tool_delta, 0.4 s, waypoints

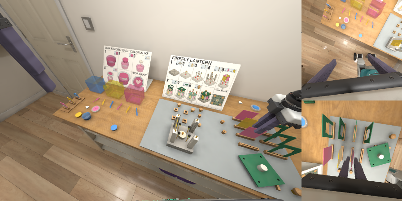R 510 437 239, 0 100 0, -35 0 -94, 18. L -300 139 169, 0 100 0, 98 0 22, 128. Base. Camera 542, 0 72 70, 100 0 0

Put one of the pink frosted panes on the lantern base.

R500500500500500498482 L500500500500500501500 B500500500
